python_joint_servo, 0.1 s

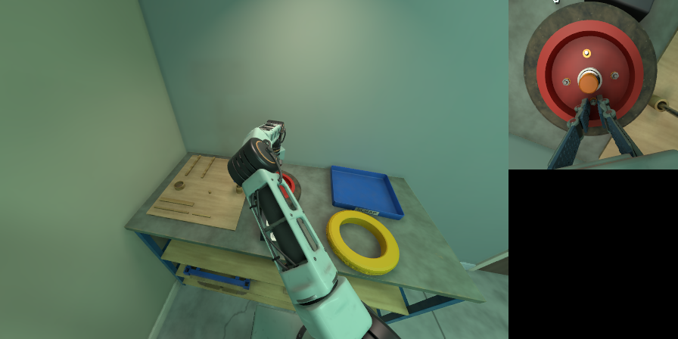R joints -43 66 -55 65 52 72 132, 639 188 988, 1 0 -100, -64 77 -1, 18. Torso joints 449. Base. Camera 3 151 1594, 74 14 -65, 19 -98 0
arm.servo_j([-0.751, 1.153, -0.961, 1.127, 0.900, 1.258, 2.307])
arm.gripper.move(0.018)
torso.move(0.449)
base.move(0.000, 0.000, 0.000)

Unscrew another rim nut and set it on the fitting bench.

arm.servo_j([-0.751, 1.153, -0.963, 1.128, 0.901, 1.259, 2.275])
arm.gripper.move(0.014)
